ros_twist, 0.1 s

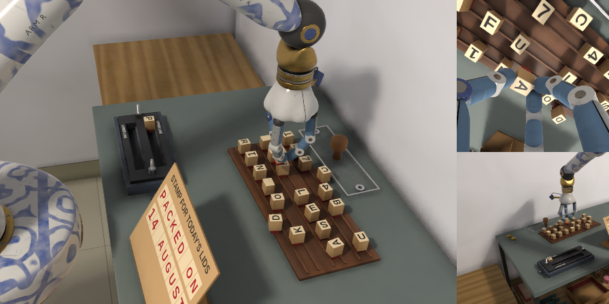R 601 105 895, 0 2 -100, 17 -99 -2, 16, tips 0 -29 147, 8 5 147, -8 6 146. Base. Camera 270 -631 1499, 23 76 -61, 96 -27 3

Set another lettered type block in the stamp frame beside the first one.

twist: {linear: {x: -0.138, y: 0.157, z: 0.033}, angular: {x: 0.07, y: 0.03, z: 1.02}}
gripper: {position: 0.001}
thumb: {thumb_x: 0.000, thumb_y: 0.000, thumb_z: 0.000}
index: {index_x: 0.000, index_y: 0.000, index_z: 0.000}
middle: {middle_x: -0.015, middle_y: -0.012, middle_z: 0.001}
cmd_vel: {linear: {x: 0.000, y: 0.000}, angular: {z: 0.00}}
